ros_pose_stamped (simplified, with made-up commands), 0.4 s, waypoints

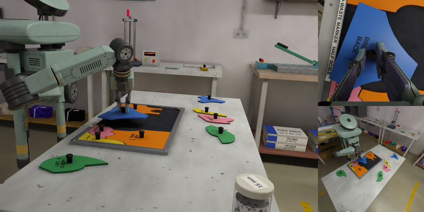R 543 -50 78, -12 33 -94, 94 33 0, 18. Base. Camera 999 -1068 387, -28 92 -26, 95 30 4
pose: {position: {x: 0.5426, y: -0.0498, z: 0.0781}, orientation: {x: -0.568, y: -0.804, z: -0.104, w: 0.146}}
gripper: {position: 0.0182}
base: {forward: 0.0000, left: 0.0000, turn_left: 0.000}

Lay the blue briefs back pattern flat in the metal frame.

pose: {position: {x: 0.5221, y: -0.0377, z: 0.0533}, orientation: {x: -0.495, y: -0.850, z: -0.090, w: 0.156}}
gripper: {position: 0.0151}
base: {forward: -0.0001, left: 0.0001, turn_left: 0.000}
